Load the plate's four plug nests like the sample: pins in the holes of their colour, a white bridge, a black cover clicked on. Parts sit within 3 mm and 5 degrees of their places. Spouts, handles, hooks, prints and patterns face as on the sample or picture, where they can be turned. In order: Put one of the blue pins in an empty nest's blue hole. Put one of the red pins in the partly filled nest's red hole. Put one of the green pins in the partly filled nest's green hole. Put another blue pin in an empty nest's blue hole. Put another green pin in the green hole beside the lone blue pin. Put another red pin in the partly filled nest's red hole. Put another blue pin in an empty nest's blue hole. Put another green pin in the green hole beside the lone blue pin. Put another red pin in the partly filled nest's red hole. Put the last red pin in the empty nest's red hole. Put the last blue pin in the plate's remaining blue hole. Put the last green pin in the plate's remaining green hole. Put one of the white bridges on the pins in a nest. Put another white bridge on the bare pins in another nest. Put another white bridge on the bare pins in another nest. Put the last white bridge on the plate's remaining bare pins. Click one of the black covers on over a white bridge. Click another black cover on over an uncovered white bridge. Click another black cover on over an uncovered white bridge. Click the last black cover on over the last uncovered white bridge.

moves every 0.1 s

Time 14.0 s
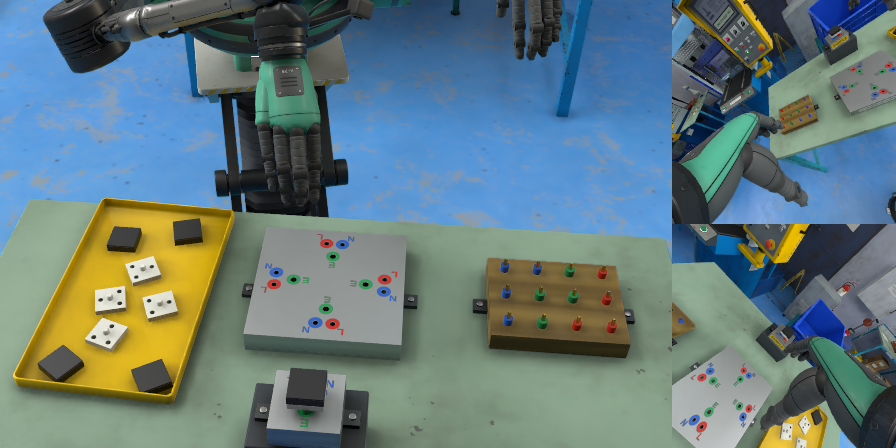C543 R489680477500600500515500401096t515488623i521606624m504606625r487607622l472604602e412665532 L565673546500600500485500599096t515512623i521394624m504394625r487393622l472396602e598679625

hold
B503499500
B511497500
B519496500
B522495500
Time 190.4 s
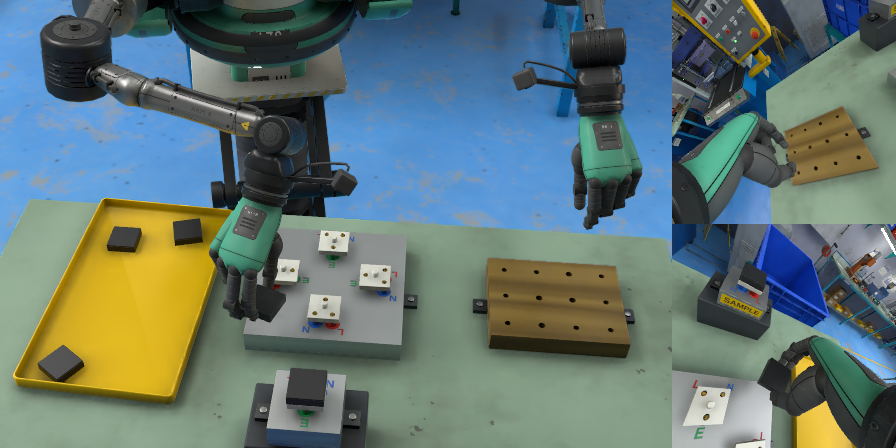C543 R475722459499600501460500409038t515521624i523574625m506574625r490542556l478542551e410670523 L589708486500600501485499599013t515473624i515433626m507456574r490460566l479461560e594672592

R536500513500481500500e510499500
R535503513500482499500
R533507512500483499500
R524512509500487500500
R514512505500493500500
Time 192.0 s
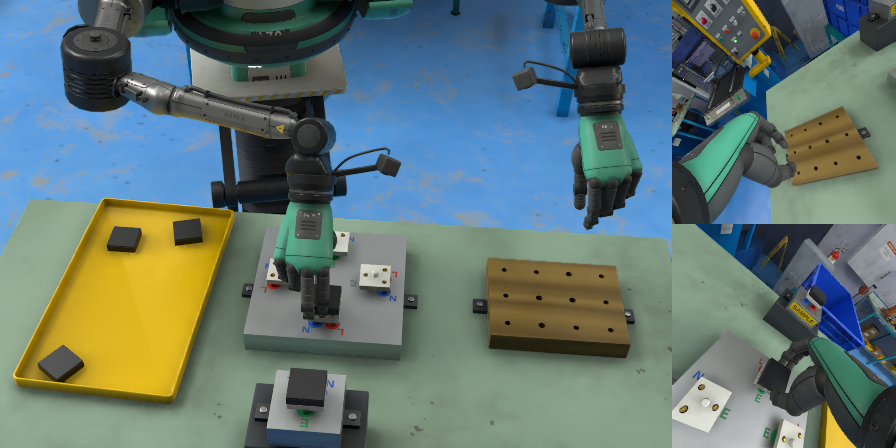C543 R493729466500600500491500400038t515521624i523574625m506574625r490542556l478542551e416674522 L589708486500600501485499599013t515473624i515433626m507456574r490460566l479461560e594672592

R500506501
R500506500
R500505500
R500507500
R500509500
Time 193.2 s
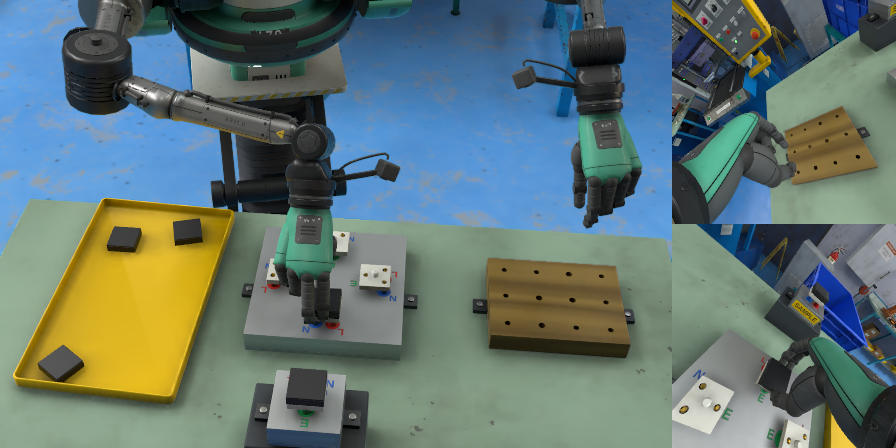C543 R494732466501600499491499400038t514520624i523573625m506573625r490542556l478542551e416676522 L589708487500600500485500599013t515473624i515433626m507456574r490460566l479461560e594672592

R499515500
R499515500
hold
hold
R499507501t502524494i499488498m500489497
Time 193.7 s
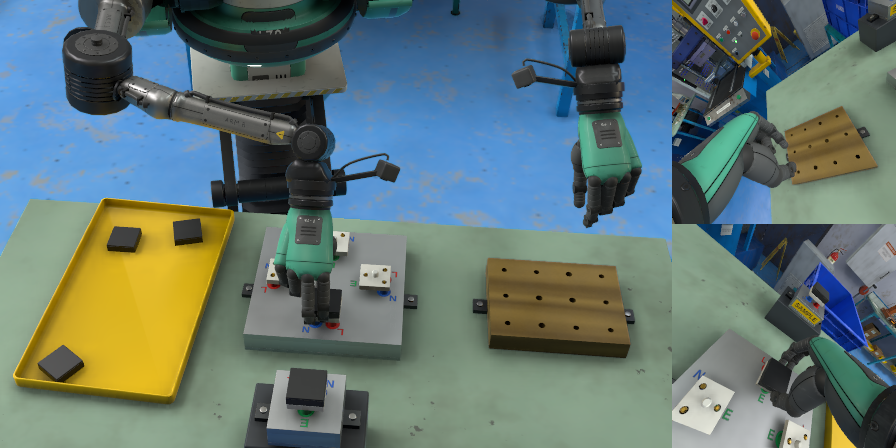C543 R494732466501600499491499400038t514520624i523573625m506573624r490542556l478542551e416676522 L589708487500600500485500599013t515473624i515433626m507456574r490460566l479461560e594672592

R499500501t501506500i500497500m500497500e500495500
R500499500t500499500i500501500m500501500
R500499500t500499500i500501500
R499499501t500499500i500502500m500502500
R499497501t500499500i500502500m500502500
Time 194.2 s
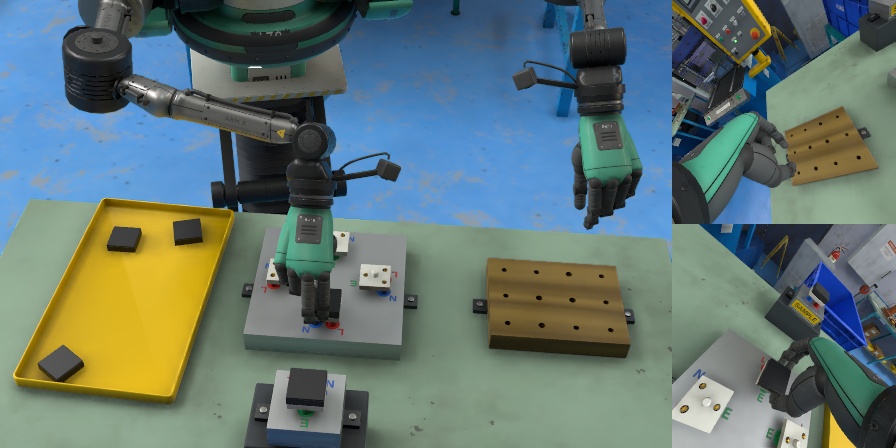C543 R493731466500600500491500400043t514517624i523575625m506575625r490542556l478542551e416675522 L589708486500600501485499599013t515473624i515433626m507456574r490460566l479461560e594672592

R500492500t500493500i500507500m500507500r500499502l500499501
R499485500i500507500m500507500r500497503l501497503
R490479498500497501500t501495500i500505500r500499506l501498505
R478476496500494501500t501499500i500501500m500501500r500499504
R461481493500488500500r500500503l500500502
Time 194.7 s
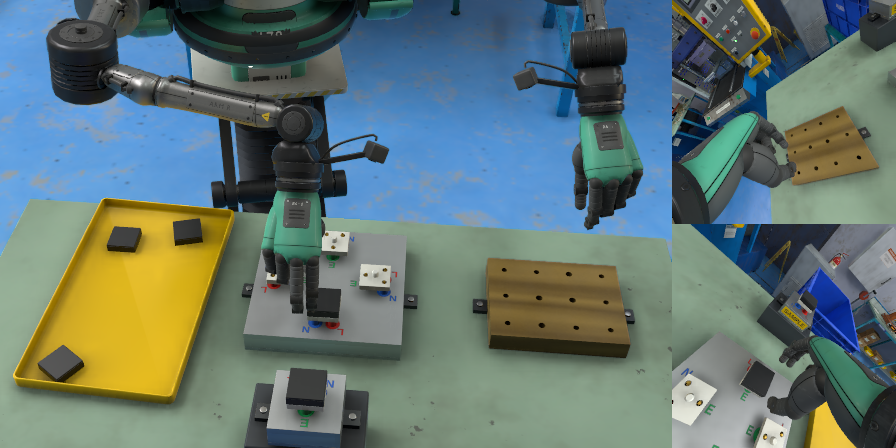C543 R488722465499600500497500400056t515511624i523582625m506582625r490540562l479539556e412671522 L589708486500600501485499599013t515473624i515433626m507456574r490460566l479461560e594672592

R448490491500484500500r500500502l500500502e442496509
R441496490500482500500r500500502e438499514
R441499490501482500500r500500502e441503519
R441500490501481500500r500500502l501500502e447506521
R441500490501481500500r500500502e453506523
